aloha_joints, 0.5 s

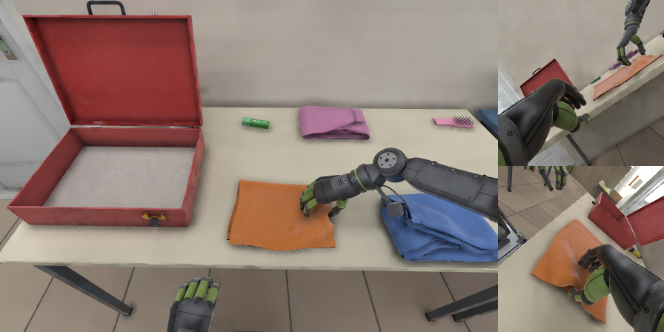R joints 65 53 -90 86 123 -51 -79, 450 -193 30, 0 13 -99, 1 99 13, 54, tips 15 12 124, 21 80 125, 4 80 125, -12 78 122, -28 81 110. L joints 5 42 -97 126 -83 -85 96, 241 77 43, 71 -13 -69, -69 11 -72, 18, tips 15 -31 124, 21 -63 125, 4 -63 125, -13 -64 122, -28 -66 109. Torso joints 424. Base. Head 0 48. Camera 100 -1 612, 67 0 -74, 0 -100 0
[0.093, 0.736, -1.701, 2.202, -1.454, -1.481, 1.682, 0.18, 0.015, -0.031, 0.124, 0.021, -0.063, 0.125, 0.004, -0.063, 0.125, -0.013, -0.064, 0.122, -0.028, -0.066, 0.109, 1.143, 0.928, -1.567, 1.494, 2.150, -0.891, -1.375, 0.56, 0.015, 0.012, 0.124, 0.021, 0.080, 0.125, 0.004, 0.080, 0.125, -0.012, 0.078, 0.122, -0.028, 0.081, 0.110, 0.424, 0.000, 0.000, 0.000, 0.001, 0.837]

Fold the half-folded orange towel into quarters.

[0.093, 0.736, -1.701, 2.202, -1.454, -1.481, 1.682, 0.19, 0.015, -0.030, 0.124, 0.021, -0.063, 0.125, 0.004, -0.063, 0.125, -0.013, -0.064, 0.122, -0.028, -0.066, 0.109, 1.156, 0.920, -1.583, 1.505, 2.113, -0.871, -1.334, 0.57, 0.015, 0.012, 0.124, 0.021, 0.082, 0.125, 0.004, 0.082, 0.125, -0.012, 0.082, 0.122, -0.028, 0.083, 0.109, 0.424, 0.000, 0.000, 0.000, 0.002, 0.837]
